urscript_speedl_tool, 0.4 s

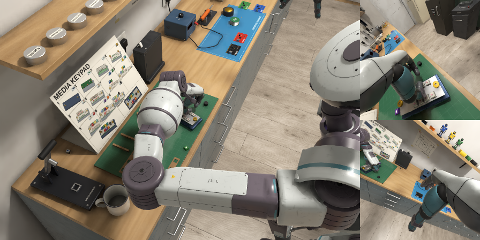R 485 692 1161, 0 100 0, -86 0 51, 119, tips 21 -14 152, 30 130 154, 6 130 155. L 62 1049 943, -4 100 -4, -62 -5 -78, 10, tips 24 -36 133, 26 -80 136, 9 -54 93. Camera 1097, 1 77 64, 100 -1 0

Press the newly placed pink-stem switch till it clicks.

speedl(in_tool([0.000, 0.000, 0.000, 0.00, 0.00, 0.00]), a=5) # right
rq_move(0) # right
set_thumb([0.000, 0.000, 0.000]) # right
set_index([0.000, 0.000, 0.000]) # right
set_middle([0.000, 0.000, 0.000]) # right
speedl(in_tool([0.001, 0.001, -0.004, 0.00, 0.00, 0.00]), a=5) # left
rq_move(234) # left
set_thumb([0.000, -0.002, 0.000]) # left
set_index([0.000, 0.000, 0.000]) # left
set_middle([0.000, 0.000, 0.000]) # left
